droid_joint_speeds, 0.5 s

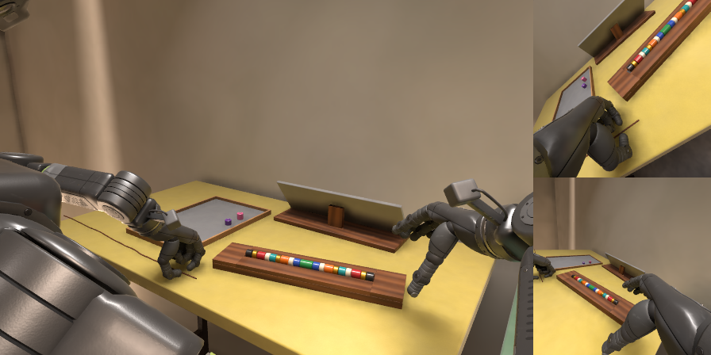R joints 47 53 -9 91 102 -73 -12, 545 -292 134, 1 58 -81, 81 47 35, 96, tips 15 -12 123, 21 106 124, 4 106 125, -13 107 122, -28 104 102. L joints 85 45 -87 128 40 -85 84, 464 128 -4, 0 -1 -100, -100 0 0, 7, tips 18 -31 106, 18 -63 108, 6 -43 74, -10 -40 66, -22 -39 60. Torso joints 170. Base. Camera -7 -450 407, 76 59 -27, 61 -79 0

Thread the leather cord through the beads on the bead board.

[0.00, 0.00, 0.00, 0.00, 0.00, 0.00, 0.00, 0.00, 0.000, 0.000, 0.000, 0.000, 0.000, 0.000, 0.000, 0.000, 0.000, 0.000, 0.000, 0.000, 0.000, 0.000, 0.000, -0.01, -0.02, 0.01, -0.01, -0.01, -0.05, 0.05, 1.00, 0.000, -0.010, 0.000, 0.001, 0.011, -0.001, 0.000, 0.000, 0.000, 0.000, 0.000, 0.000, 0.000, 0.000, 0.000, 0.000, 0.000, 0.000, 0.000]
